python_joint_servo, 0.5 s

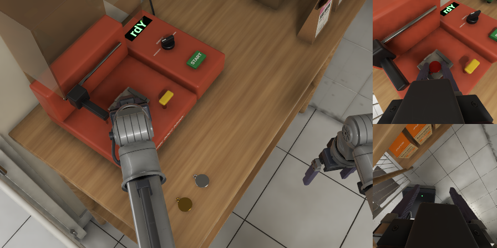R joints 2 95 95 0 -90 -2, 640 -194 895, 0 0 -100, 0 -100 0, 80. L joints 4 125 139 -1 -46 2, 876 235 961, 69 7 -72, 10 -100 0, 32. Torso joints 644. Camera 372 171 1779, 46 -7 -88, -17 -99 -1
right.servo_j([0.040, 0.095, 0.095, -0.001, -1.571, -0.041])
right.gripper.move(0.080)
left.servo_j([0.075, 0.125, 0.139, -0.020, -0.806, 0.030])
left.gripper.move(0.032)
torso.move(0.644)

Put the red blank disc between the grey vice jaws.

left.servo_j([0.076, 0.123, 0.137, -0.019, -0.792, 0.032])
left.gripper.move(0.047)
